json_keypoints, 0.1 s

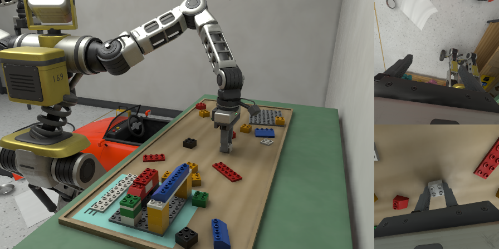R 35 -604 849, 0 0 -100, -100 7 0, 30. L 288 364 1074, 0 0 -100, 0 -100 0, 110. Base. Camera -844 -800 1272, 87 32 -37, 35 -94 0
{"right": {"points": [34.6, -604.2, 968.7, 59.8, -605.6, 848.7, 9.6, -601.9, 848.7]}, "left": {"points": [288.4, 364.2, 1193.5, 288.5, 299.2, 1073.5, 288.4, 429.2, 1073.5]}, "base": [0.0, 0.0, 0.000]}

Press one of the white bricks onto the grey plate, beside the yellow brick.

{"right": {"points": [38.8, -605.2, 975.2, 48.8, -605.6, 855.2, 28.8, -604.1, 855.3]}, "base": [0.1, 0.0, 0.000]}
